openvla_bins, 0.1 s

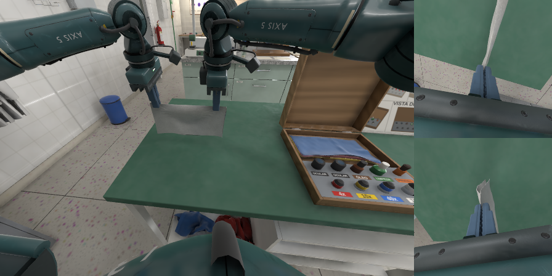R 29 -101 433, 2 64 77, -9 77 -63, 2. L -165 -114 447, 0 64 77, -10 76 -64, 2. Base. Head 6 40. Camera 1182, 0 -77 -64

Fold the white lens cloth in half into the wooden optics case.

128 128 128 128 128 128 0 128 128 128 128 128 128 9 128 117 128 128 128
